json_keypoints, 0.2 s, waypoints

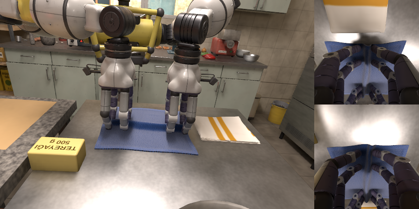R 773 -86 26, 0 0 -100, -97 24 0, 36, tips 29 -30 234, 29 32 234, -29 31 234, -29 -31 234. L 826 126 26, 0 0 -100, 97 -25 0, 34, tips 30 27 234, 29 -32 234, -29 -32 234, -29 30 234. Camera 1391 -133 388, -87 27 -42, 26 96 9
{"right": {"points": [772.6, -85.9, 145.7, 799.8, -92.4, 25.7, 745.3, -78.7, 25.7], "thumb": [29.5, -29.8, 234.1], "index": [29.5, 32.0, 233.7], "middle": [-29.5, 31.1, 234.1], "ring": [-29.5, -30.9, 234.0]}, "left": {"points": [826.1, 125.5, 146.0, 852.5, 118.9, 26.0, 800.1, 132.2, 25.9], "thumb": [29.5, 27.1, 234.3], "index": [29.5, -32.5, 233.8], "middle": [-29.5, -32.5, 233.9], "ring": [-29.5, 29.7, 234.1]}}

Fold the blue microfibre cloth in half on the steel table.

{"right": {"points": [772.9, -86.1, 142.6, 796.9, -91.8, 22.5, 748.5, -79.6, 22.7], "thumb": [29.5, -25.8, 235.1], "index": [29.5, 29.8, 234.8], "middle": [-29.5, 27.1, 235.1], "ring": [-29.5, -26.9, 235.0]}, "left": {"points": [826.4, 125.8, 142.7, 852.2, 119.3, 22.7, 800.4, 132.5, 22.8], "thumb": [29.5, 23.1, 235.3], "index": [29.5, -35.8, 233.9], "middle": [-29.5, -35.5, 234.9], "ring": [-29.5, 25.8, 235.1]}}
